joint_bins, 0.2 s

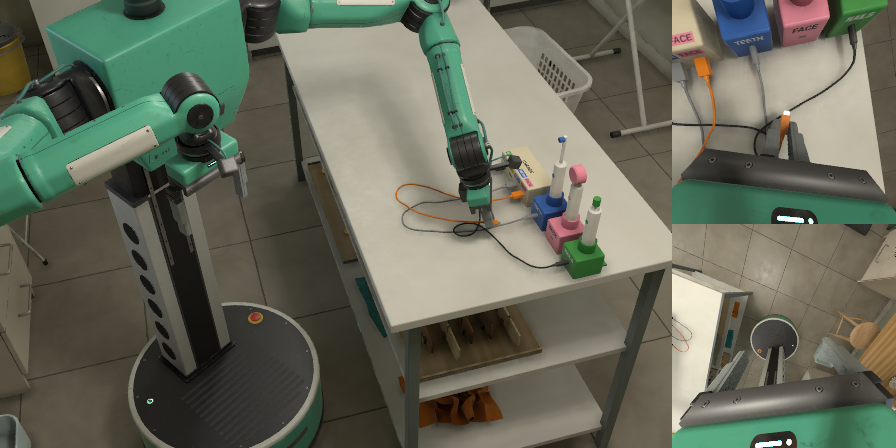R joints 112 49 -88 119 -68 99 -108, 461 -196 484, 0 0 -100, 0 -100 0, 110. L joints 70 62 -102 94 57 -58 82, 584 453 68, 24 17 -96, 57 -82 -1, 12. Torso joints 826. Base. Camera 1314 -726 1345, -53 50 -68, 72 69 -6

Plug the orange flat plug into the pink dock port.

128 128 128 128 128 128 128 255 128 110 135 97 138 120 140 0 128 128 128 128
